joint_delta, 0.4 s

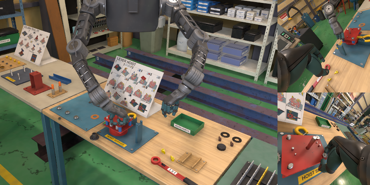R joints 49 18 -68 48 95 -58 -81, 567 -84 82, 1 0 -100, -4 100 0, 13, tips 17 28 106, 17 67 108, 7 44 74, -10 40 66. L joints 63 25 -68 48 98 -60 -63, 667 165 215, -1 0 -100, -32 95 1, 17, tips 15 -25 125, 15 -70 125, 6 -43 74, -10 -40 66. Torso joints 605. Base. Camera 1833 -68 947, -88 6 -46, 6 100 2

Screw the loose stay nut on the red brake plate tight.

R530439505387518411354495t500505500i500500500m500500499r500500500 L500500500499500500499500t500500500i500501500m500500500r500500500 B500500500
